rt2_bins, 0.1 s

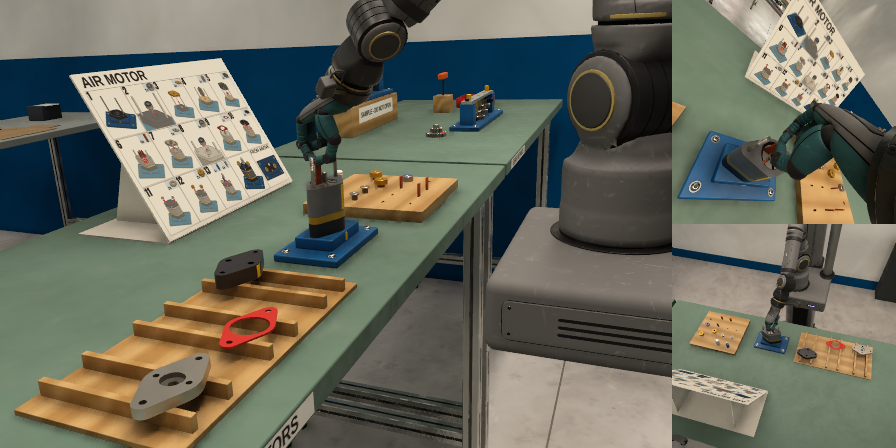R 458 -19 121, 4 -2 -100, 91 -41 5, 0, tips 15 32 90, 16 44 92, 5 38 53. Base. Camera 50 783 306, 41 -86 -29, -91 -42 -5

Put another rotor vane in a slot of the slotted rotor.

0 128 128 124 126 128 128 255 128 128 128 128 128 128 128 128 128 128 128 128
